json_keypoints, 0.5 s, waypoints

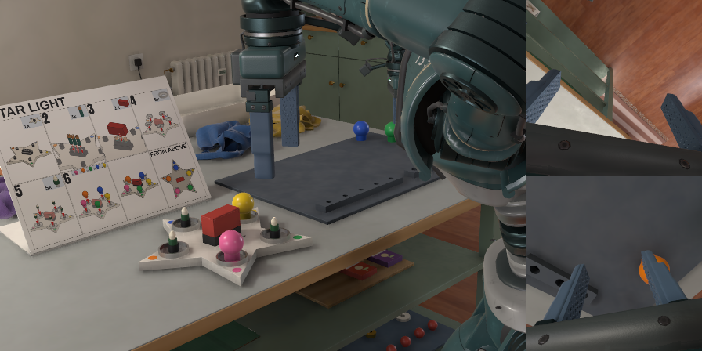R 217 -681 101, 0 0 -100, 24 -97 0, 58. L 268 318 329, 0 0 -100, 0 100 0, 110. Base. Camera 71 1070 562, 26 -91 -32, -96 -26 -5
{"right": {"points": [216.6, -681.9, 221.1, 207.8, -643.6, 101.2, 226.5, -719.4, 101.0]}, "left": {"points": [268.5, 318.4, 449.0, 268.5, 383.4, 329.0, 268.5, 253.4, 329.1]}, "base": [0.0, 0.0, 0.000]}

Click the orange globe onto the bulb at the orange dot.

{"right": {"points": [182.3, -742.5, 204.8, 173.6, -704.7, 84.7, 192.3, -780.6, 84.9]}, "left": {"points": [268.4, 318.3, 449.0, 268.5, 383.3, 329.0, 268.5, 253.3, 328.9]}, "base": [-0.1, 0.0, 0.000]}
